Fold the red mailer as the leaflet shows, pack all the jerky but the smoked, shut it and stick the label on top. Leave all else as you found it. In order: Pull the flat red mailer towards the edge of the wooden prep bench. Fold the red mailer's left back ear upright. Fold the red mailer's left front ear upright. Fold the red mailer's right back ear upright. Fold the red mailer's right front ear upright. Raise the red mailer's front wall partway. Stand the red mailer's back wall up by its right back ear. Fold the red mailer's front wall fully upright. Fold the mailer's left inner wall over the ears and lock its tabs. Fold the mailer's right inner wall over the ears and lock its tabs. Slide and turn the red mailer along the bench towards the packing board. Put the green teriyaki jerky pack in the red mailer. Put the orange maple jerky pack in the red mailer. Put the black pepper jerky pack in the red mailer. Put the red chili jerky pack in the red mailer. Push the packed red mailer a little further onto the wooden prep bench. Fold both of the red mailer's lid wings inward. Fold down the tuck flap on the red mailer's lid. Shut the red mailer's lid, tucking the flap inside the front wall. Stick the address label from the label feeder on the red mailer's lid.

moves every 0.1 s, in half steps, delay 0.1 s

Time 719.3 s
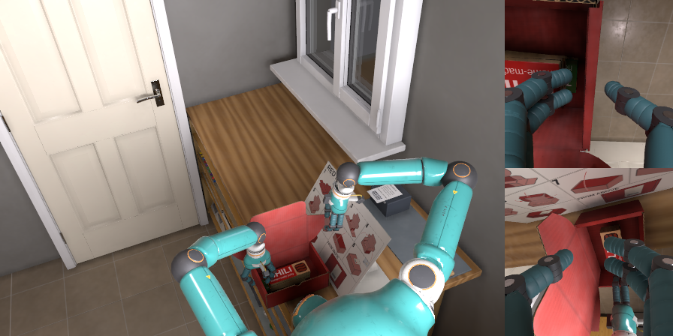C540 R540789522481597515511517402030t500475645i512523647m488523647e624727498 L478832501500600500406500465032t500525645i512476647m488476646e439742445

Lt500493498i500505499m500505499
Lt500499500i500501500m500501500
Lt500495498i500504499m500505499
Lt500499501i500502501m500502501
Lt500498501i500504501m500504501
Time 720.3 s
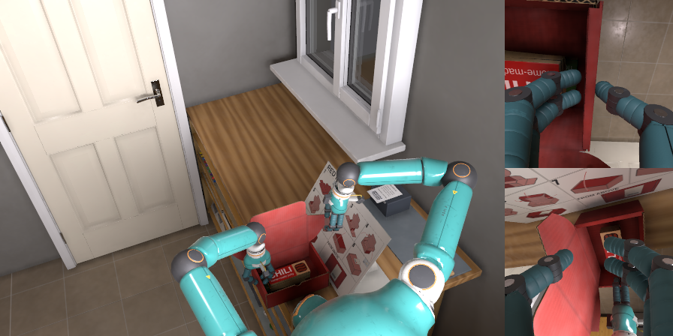C540 R540789522481597515511517402030t500475645i512523647m488523647e624727498 L478832501500600500406500465013t500515645i512484646m488485646e439742445

Lt500493498i500505499m500505499
Lt500499500i500502500m500501500
Lt500497499i500502500m500502500
Lt500493497i500505498m500505498
Lt500487494i500509496m500509496
Lm500509496
Lt500488495i500509497m500509497
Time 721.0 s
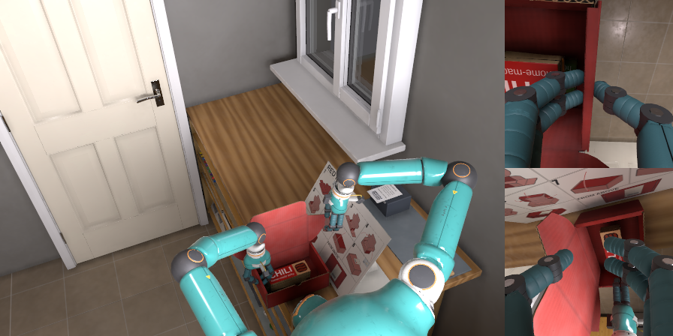C540 R540789522481597515511517402030t500475645i512523647m488523647e624727498 L478832501500600500406500465005t500511644i512489645m488489645e439742445

Lm500509497
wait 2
L496498515
L489498532
L485500547
L480500556
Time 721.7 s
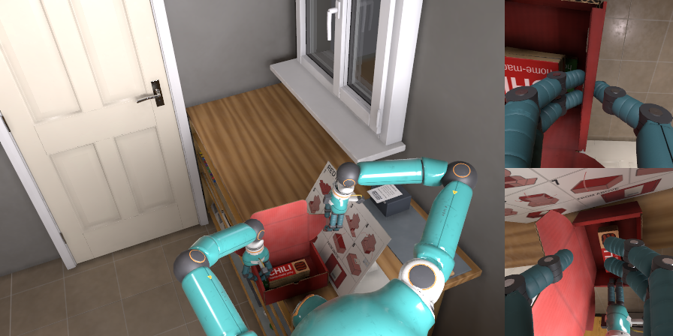C540 R540789522481597515511517402030t500475645i512523647m488523647e624727498 L477832505500600500406500465005t500511644i512490646m488488646e440743446

L477498559
L479498559t500488494i500507497m500511495
R496500511 L485500547
R492500521 L490500534
R488502535 L493500519
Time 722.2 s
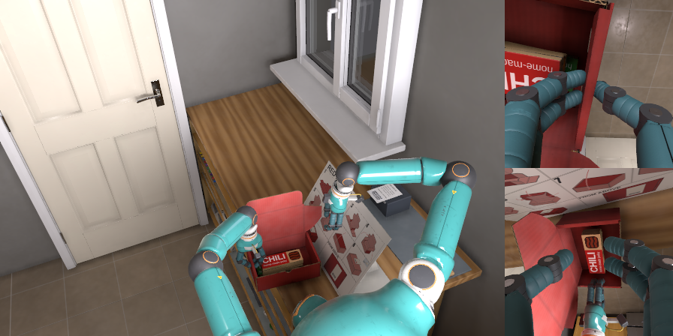C540 R539789524481597515511517402030t500475645i512523647m488523647e623727498 L472832519501600500406501465005t500511644i512490645m488488646e447751451

R484502545 Lt500491496i500505498m500508497
R482500551 Lt500497499i500502499m500503499
R482500551 Lt500501500i500499500m500499500
R483502552 Lt500502500i500498500m500498500
R483502552 L500496500t500503500i500497500m500497500
